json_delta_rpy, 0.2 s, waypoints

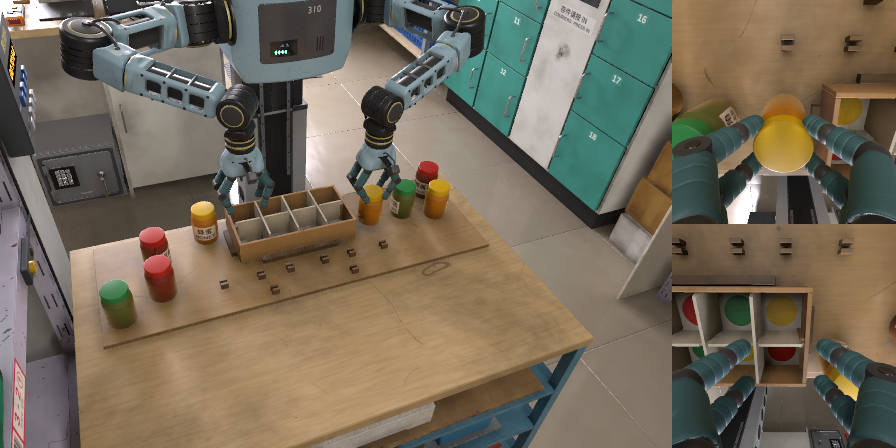R 409 -245 131, 0 0 -100, -5 -100 0, 55, tips 19 -35 131, 19 35 131, -19 35 131, -19 -35 131. L 454 45 103, 0 0 -100, -6 -100 0, 31, tips 19 23 130, 19 -24 131, -19 -25 131, -19 24 131. Base. Camera 1295 -497 855, -67 36 -65, 43 90 5

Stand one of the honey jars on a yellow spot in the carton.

{"right": {"position": {"x": -4.4, "y": -87.8, "z": -0.3}, "rotation": {"roll": -0.3, "pitch": 0.0, "yaw": -0.3}, "thumb": {"thumb_x": 0.0, "thumb_y": 0.1, "thumb_z": -0.1}, "index": {"index_x": 0.0, "index_y": 1.0, "index_z": -0.6}, "middle": {"middle_x": 0.0, "middle_y": 0.8, "middle_z": -0.5}, "ring": {"ring_x": 0.0, "ring_y": -1.1, "ring_z": -0.4}}, "left": {"position": {"x": -4.9, "y": -13.6, "z": 53.5}, "grip": 0.15, "thumb": {"thumb_x": -0.5, "thumb_y": -19.0, "thumb_z": -7.1}, "index": {"index_x": 0.0, "index_y": 31.0, "index_z": -13.8}, "middle": {"middle_x": 0.0, "middle_y": 30.0, "middle_z": -13.0}, "ring": {"ring_x": 0.0, "ring_y": -30.2, "ring_z": -13.6}}, "base": {"forward": -0.1, "left": -0.2, "turn_left": 0.0}}
